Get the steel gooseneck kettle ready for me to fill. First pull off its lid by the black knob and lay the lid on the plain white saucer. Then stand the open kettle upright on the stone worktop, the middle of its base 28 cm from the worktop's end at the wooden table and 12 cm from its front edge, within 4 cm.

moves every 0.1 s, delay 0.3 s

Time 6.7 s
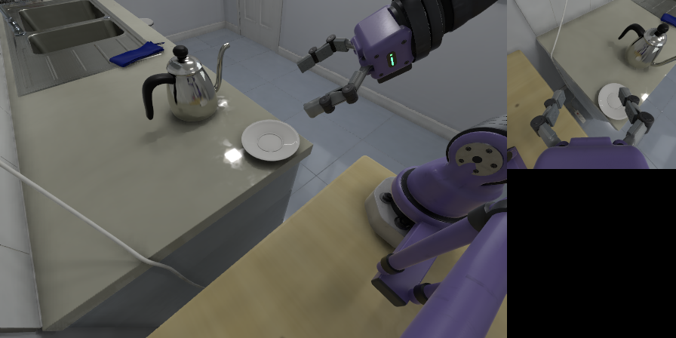C553 R516540315420560508502489599082

hold
R499499503
R498497507500501499500
R494493516500503499500
R490489525500505499500
R486487533499507498500
R483487538499508498500
R480488541500508498500
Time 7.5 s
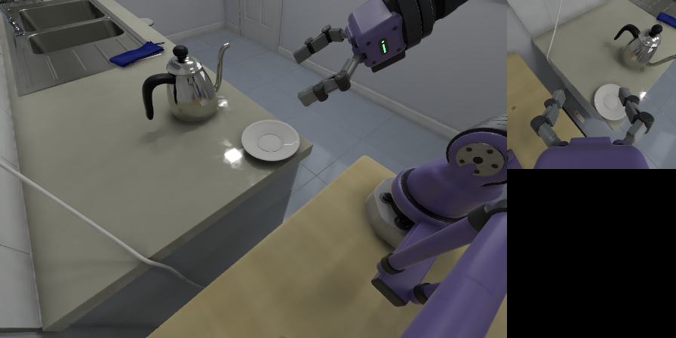C553 R514538320421561510505489599082

R477490542501508499500
R474494541500509499500
R473496539500509499500
R471499538501509499500
R469502537501509500500
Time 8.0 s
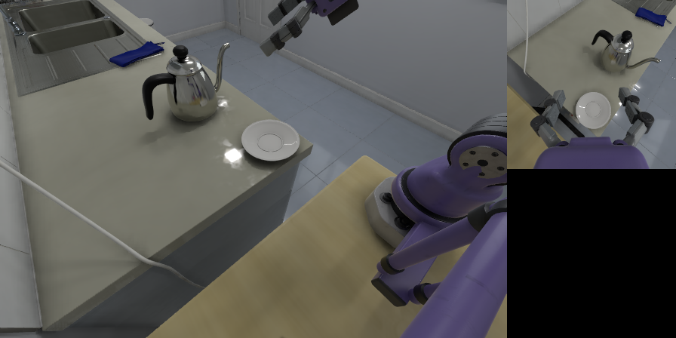C553 R503532342426565520518490598082

R467506534501509500500
R466509532501509500500
R465512529501509500500
R464515527501509500500
R466517522501509500500
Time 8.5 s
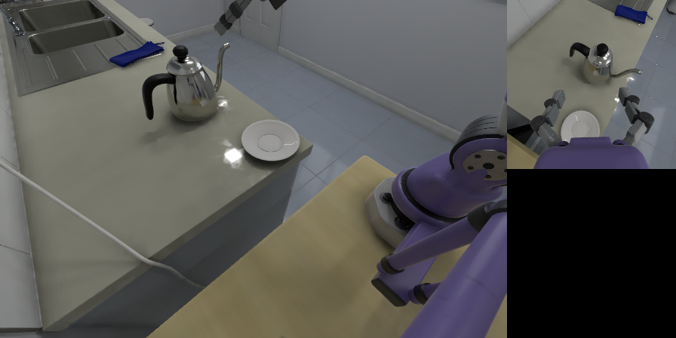C553 R486534362433567531533490594082

R470518517501508501500
R477515511501506501500
R485510506501504501500
R492505503
R497502501500501500500
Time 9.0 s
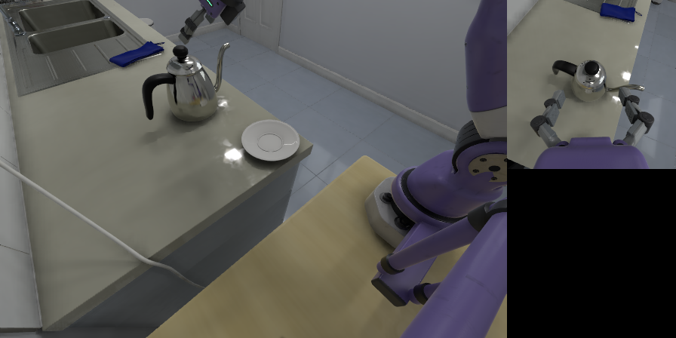C553 R468543374439568541547489588082

hold
hold
R499500501501500500476
R497503503
R493508505
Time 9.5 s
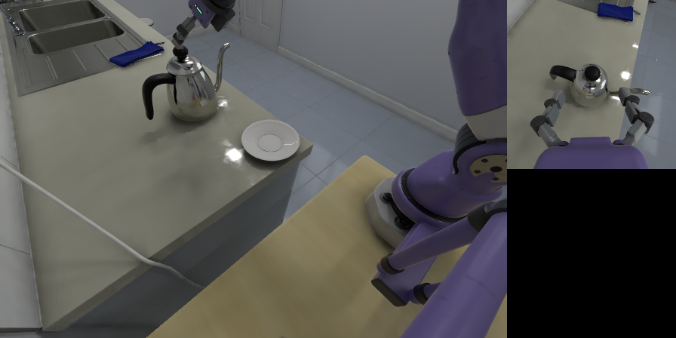C553 R465545375440567543550489586082

R489512509
R485516511
R484517512
R485516511
R488513509500500501500
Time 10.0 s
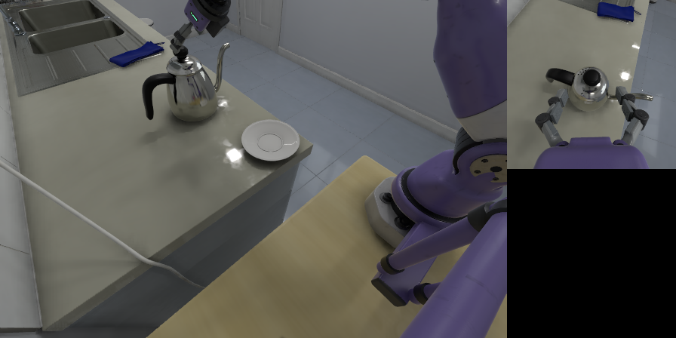C553 R462549378440567544550488586067

R491509507
R495505504
hold
hold
R500500500500500500460
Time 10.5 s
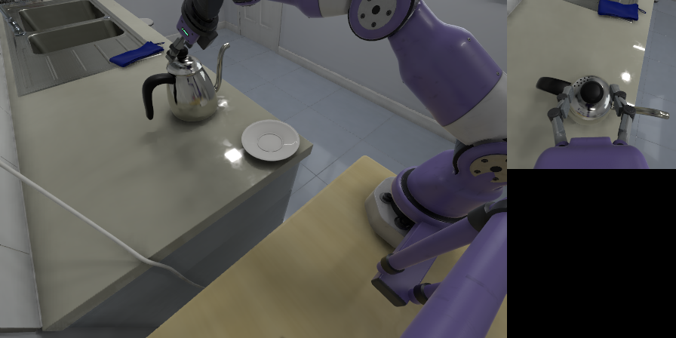C553 R455557383440567544550488586058

R500500500500500500460
R500500500500500500460
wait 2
R500500500500500500460
R500501499500500500490
R500501500500500500490
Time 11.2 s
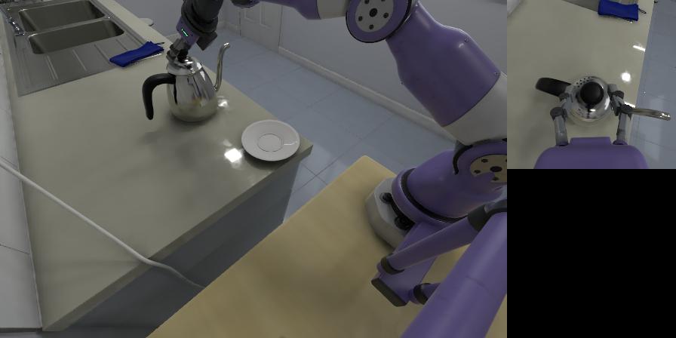C553 R455557383440567544550488586045

R500501500500500500490
hold
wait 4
R500495500
R500490500
R500483500
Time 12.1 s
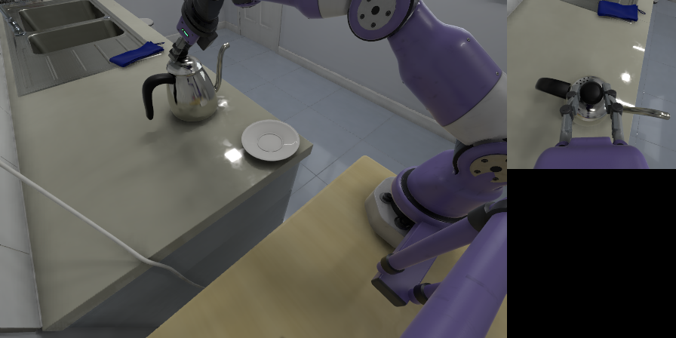C553 R455557383440567544550488586034

R500480500
R500482500
R500487500
R500493500
hold
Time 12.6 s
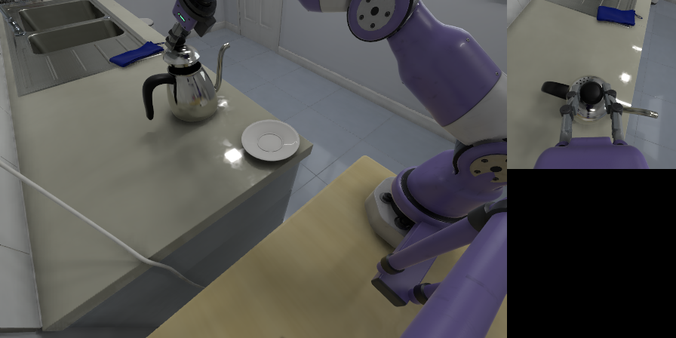C553 R455549383440567544550488586034

hold
hold
R504500498
R509501494500499500500
R518501487500497500500
R528502481500495499500
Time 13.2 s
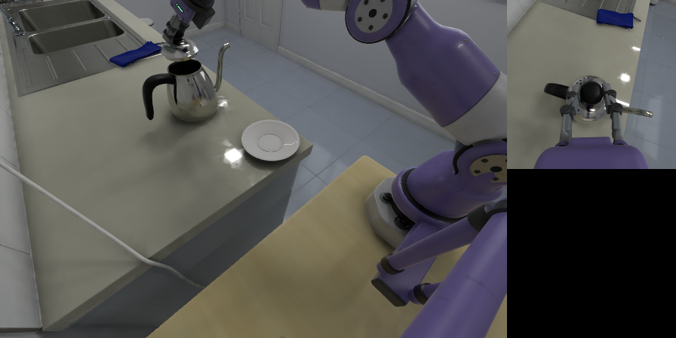C553 R455547383440567544550488586034

R536504475499494499500
R540507472499493499500
R541511471499493499500
R541514472499493499500
R540517472499493499500
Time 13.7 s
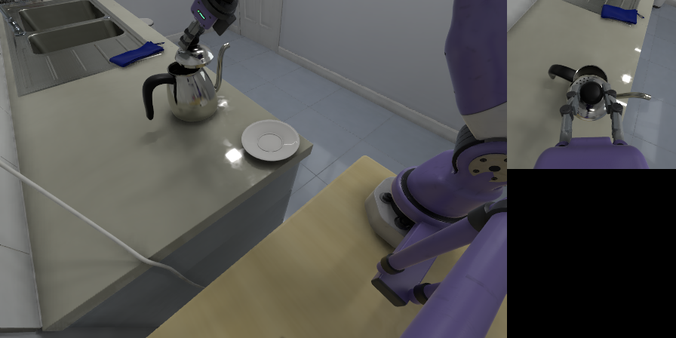C553 R467548375437566540544488589034

R539520473500493499500
R538523474500493499500
R537525475499494498500
R534527476499494498500
R531528478500494499500
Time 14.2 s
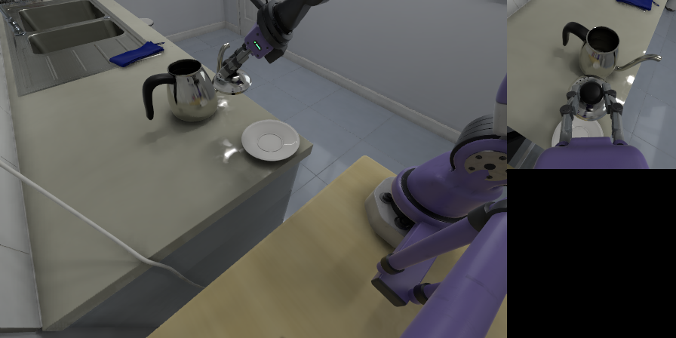C553 R490555359432566532533488594034

R525527482500495499500
R518526487499497499500
R511527493499498499500
R505528497
R502524499500499500500
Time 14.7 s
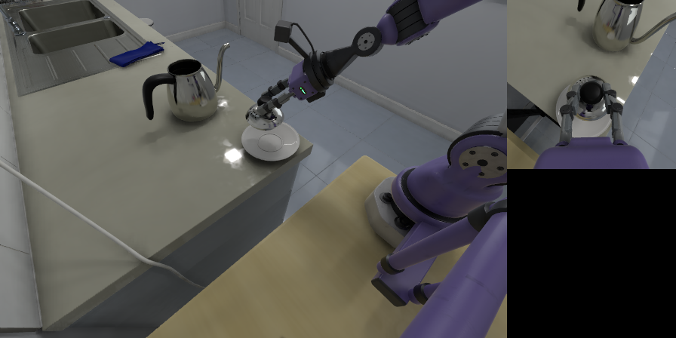C553 R506568347430566526524488596034

R501518500
R500512500
R500508500
hold
hold
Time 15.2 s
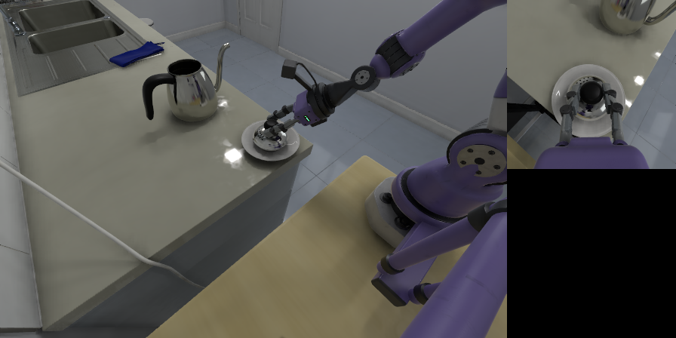C553 R510583345429567523521489597034

R500500500500500500500
hold
hold
hold
R500500500500500500521
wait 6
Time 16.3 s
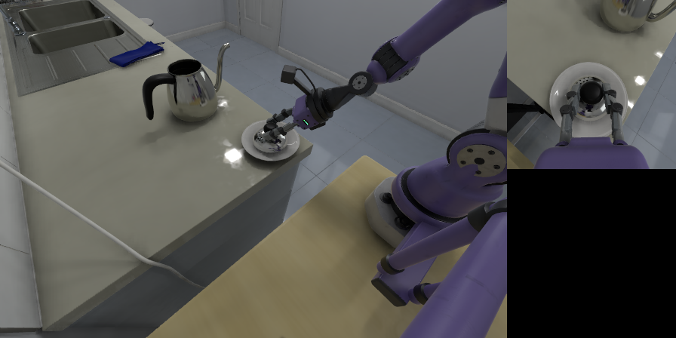C553 R510584345429566523521489597035

hold
R501496500502498499500
R503489499505496497500
R504478499509493495500
R504468499513490493495
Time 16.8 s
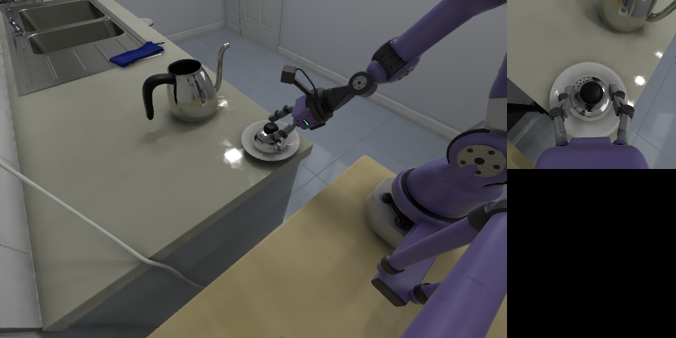C553 R510584344429567523521488597055

R498465500518486492500
R490467501522482491500
R481477502524480491500
R473487504524480491500
R466495505525480491500
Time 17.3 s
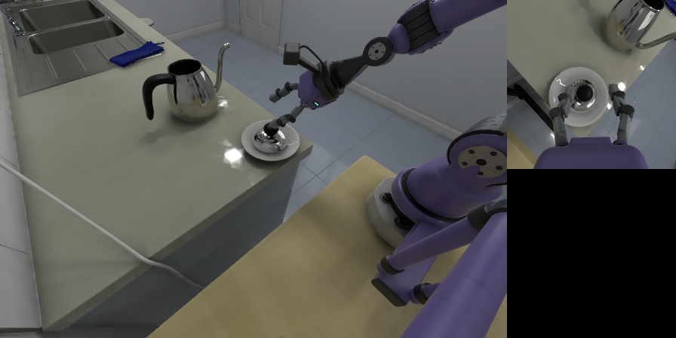C553 R511570344432569526499463593054

R463499505525480491500
R462500506525480491500
R463501506525481491500
R463501505525481490500
R462501505525481489500
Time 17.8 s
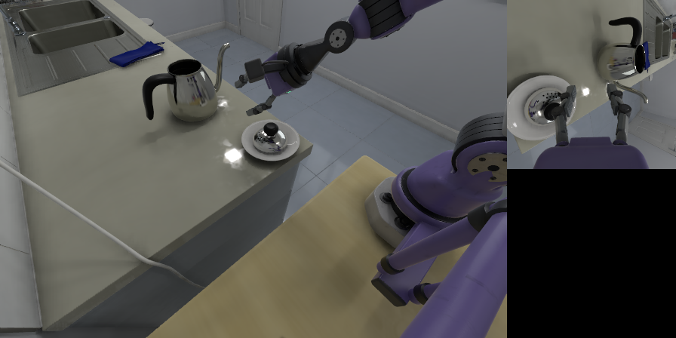C553 R496565346434568532462433563050

R462501506525481489500
R462501506525481489500
R463501505525481489500
R463502505524482488500
R462502506524482487500
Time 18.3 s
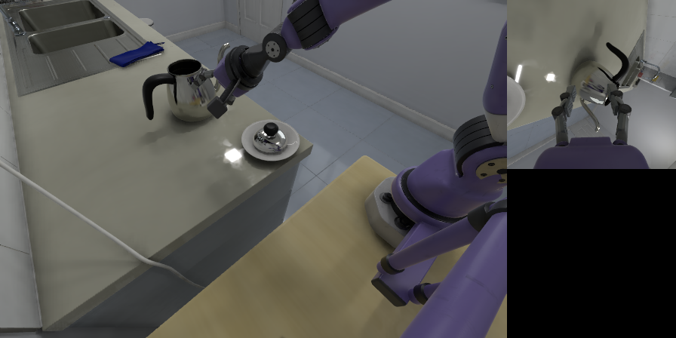C553 R473566350435564540431428503050

R463501506524482487500
R467501505522484488500
R472501504519487490500
R480501503514490493500
R488501502508494496500
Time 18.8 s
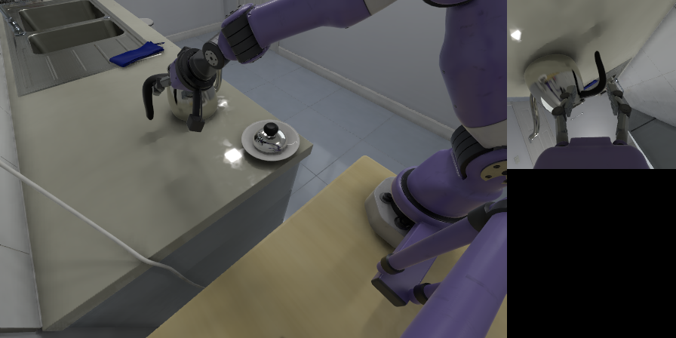C553 R452566353435561546425458450050

R494501501504497498500
hold
hold
hold
R496503503
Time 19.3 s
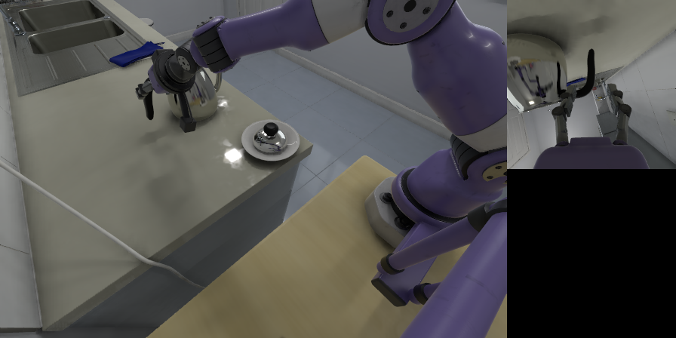C553 R445566354435559548429476434050

R492507506
R488512509
R484514512
R482515513
R483515512
R487512509
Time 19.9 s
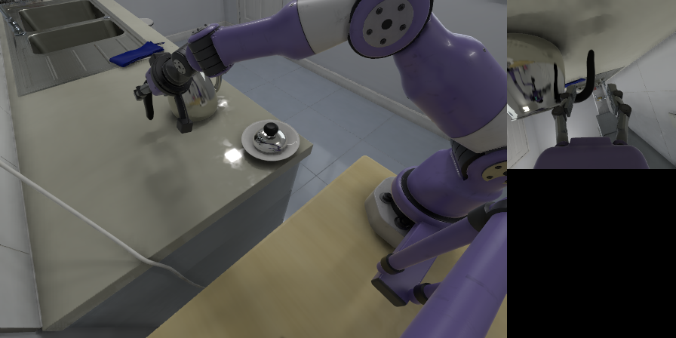C553 R441569357435559548429476434050

R491509506
R495504504
hold
R500500500
R500500500500500500460
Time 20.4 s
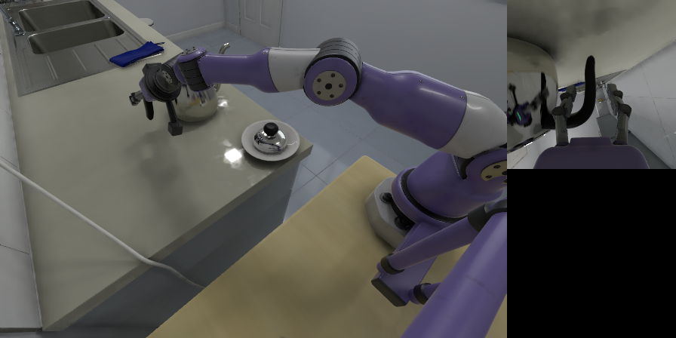C553 R433576362435559548429476434050

R500500500500500500460
R500501500500500500460
hold
R500500500500500500463
hold
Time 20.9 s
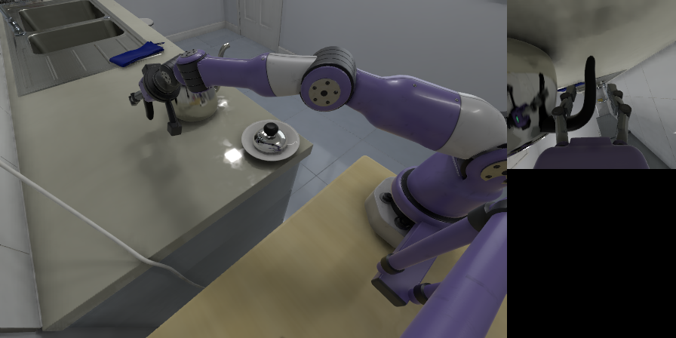C553 R433577363435559548429476434050

hold
R500499500501500500500
hold
hold
hold
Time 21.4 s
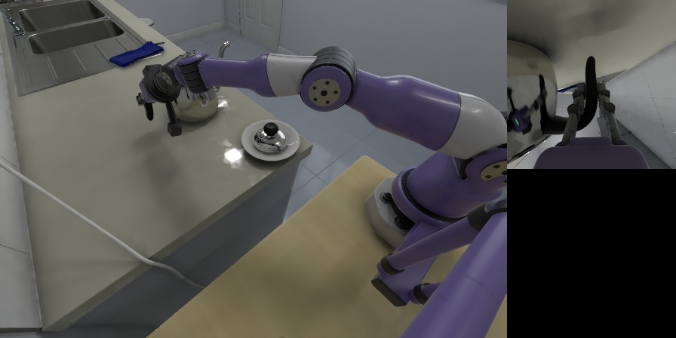C553 R433577363435559548429475434018

hold
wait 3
R501498500
hold
hold
R501499499
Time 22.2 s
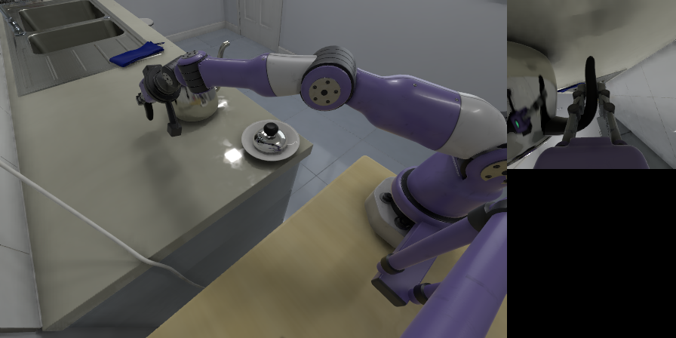C553 R433577363434558548429474434017

hold
R501498500
R501495500
R501491500
R500485500
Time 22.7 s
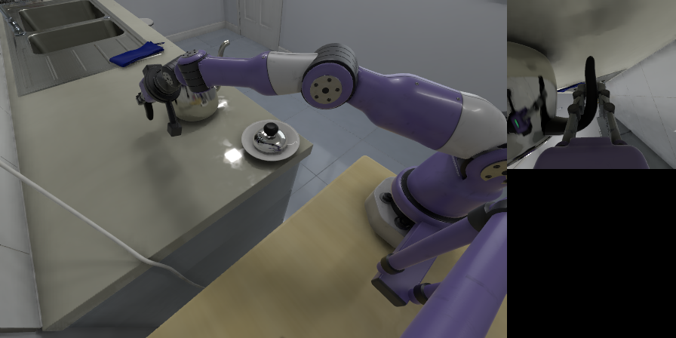C553 R433577363434558548429474434017

R500480500
R501483499
R501489500
R500494500502500499500
hold
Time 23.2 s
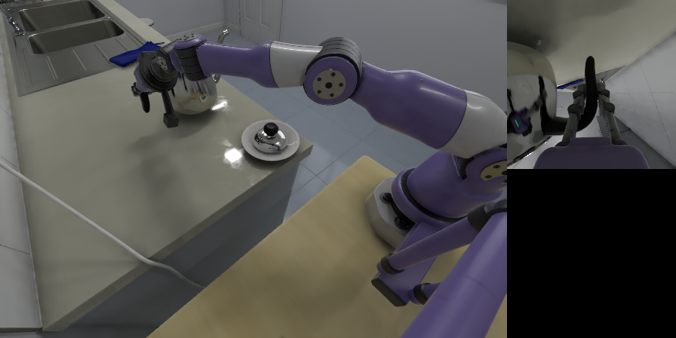C553 R433570363435558548429475434017

hold
R501499500
R501499500501500498500
hold
hold
hold
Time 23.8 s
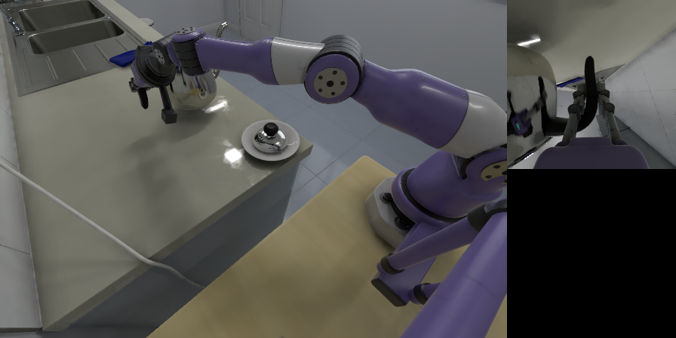C553 R433568363435558548429475434017

hold
hold
R501500500
hold
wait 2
R505499500
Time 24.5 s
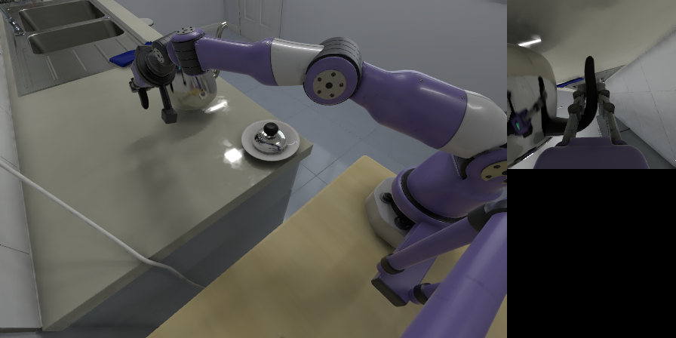C553 R433568363435559548429476434017

R513500498500501499500
R524501496499502499500
R531502495498502500500
R531507496498502499500
R525513497498502499500
R514515498
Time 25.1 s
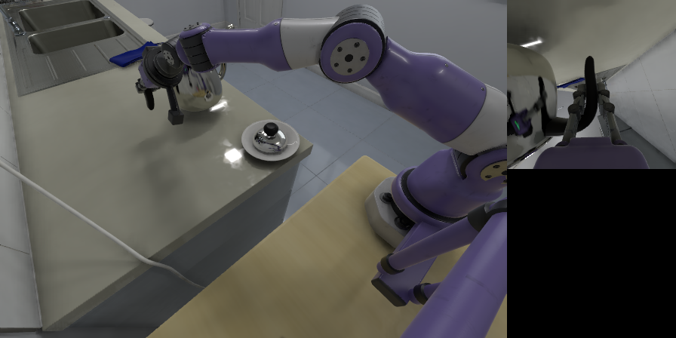C553 R439568362435559548428474436017

R504516499
R500512500
R501508500
R501503500
hold
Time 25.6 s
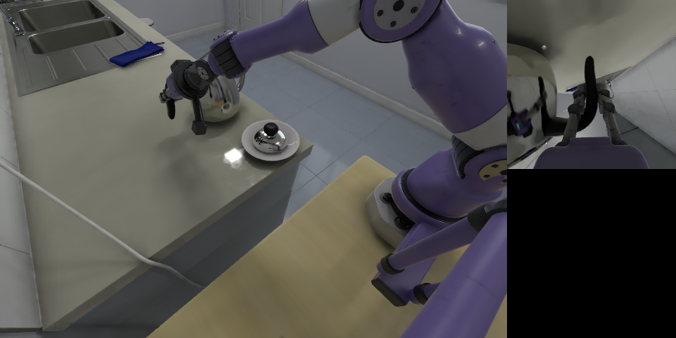C553 R449575360435560547427470438017

hold
R500502500499500500533
hold
hold
hold
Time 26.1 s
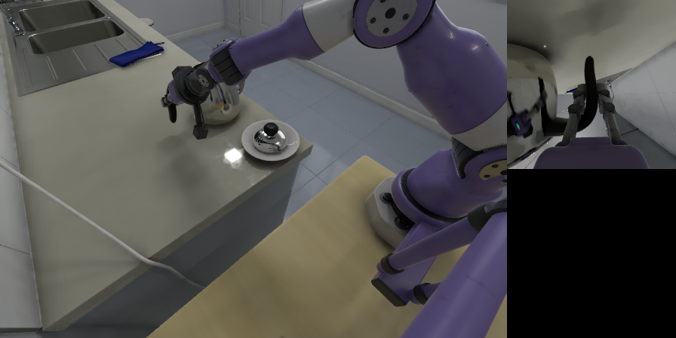C553 R449577360436560548427471438017

hold
hold
hold
hold
R501499500
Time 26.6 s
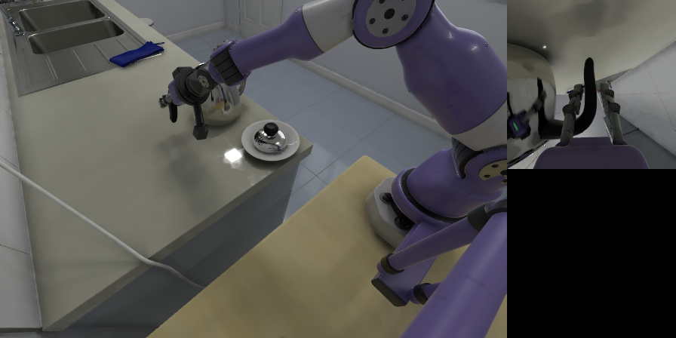C553 R449577360436560548427470439039

R503497498
R506494495
R511488491
R517484488
R520480486
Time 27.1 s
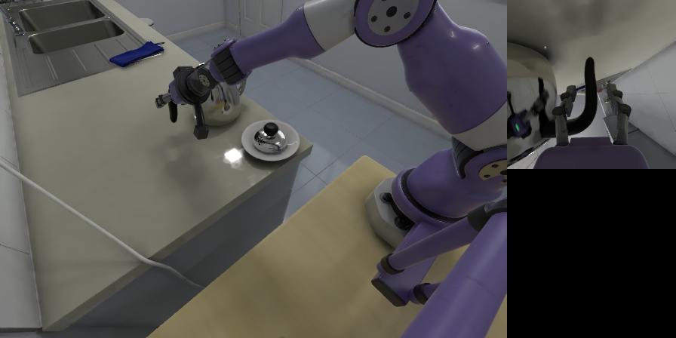C553 R450577360436560547427470439050

R521477485
R520472486500499499500
R517468487500498499500
R514469489500498500500
R512472492499498500500
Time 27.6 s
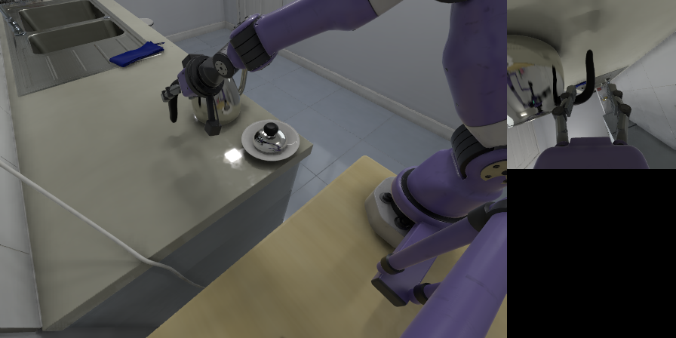C553 R459567353435560547427470438050

R508480494
R504488497
R502495499
hold
R500500500
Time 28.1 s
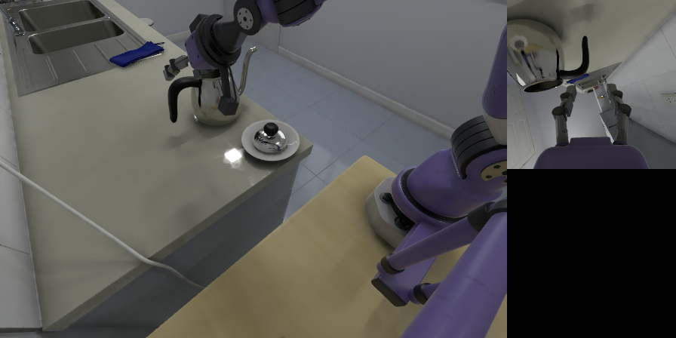C553 R466552347434560545429470436050

hold
hold
hold
hold
hold
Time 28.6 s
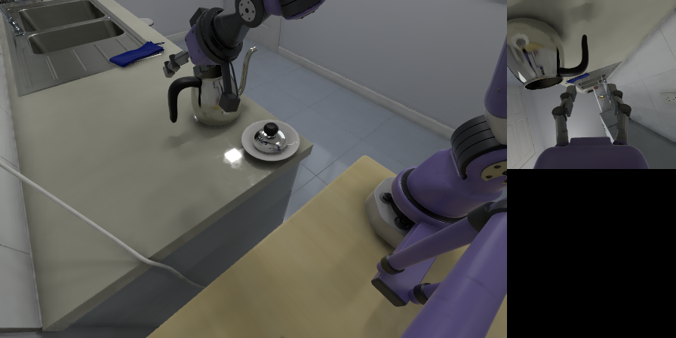C553 R467551347434560545429470436050

hold
hold
hold
hold
hold
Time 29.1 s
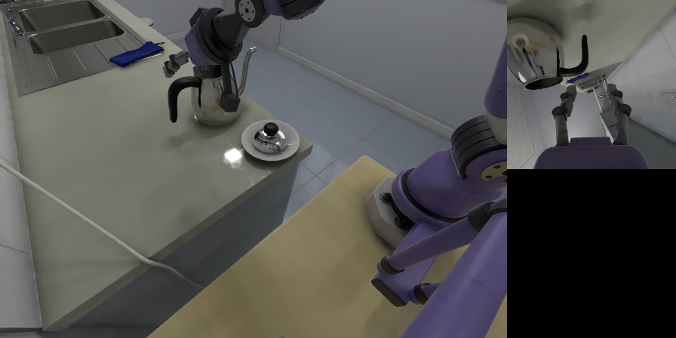C553 R467551347434560545429470436050

done
